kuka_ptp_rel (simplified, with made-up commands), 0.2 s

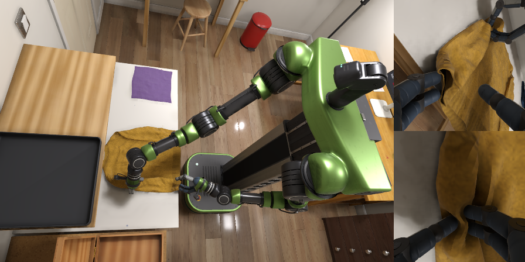R joints -28 44 41 36 -66 107, 648 137 818, 7 -2 -100, 0 -100 2, 8, tips 0 -11 140, 12 14 143, -12 16 143. L joints -7 -39 113 133 -27 24, 404 136 841, 81 -16 -56, 42 -51 75, 45, tips 0 32 145, 12 -30 147, -12 -31 146. Torso joints 616. Base. Camera 629 365 2041, -24 -40 -89, -97 3 25

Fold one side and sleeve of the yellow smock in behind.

R: PTP_REL {A1 0.00, A2 -0.12, A3 0.25, A4 -0.02, A5 -0.09, A6 0.06}
R: GRIP(0.0)
R: SET_thumb({thumb_x 0.0, thumb_y 4.9, thumb_z -1.1})
R: SET_index({index_x 0.0, index_y -4.8, index_z -1.3})
R: SET_middle({middle_x 0.0, middle_y -5.3, middle_z -1.5})
L: PTP_REL {A1 -0.17, A2 -0.66, A3 -0.41, A4 2.07, A5 -0.36, A6 -2.72}
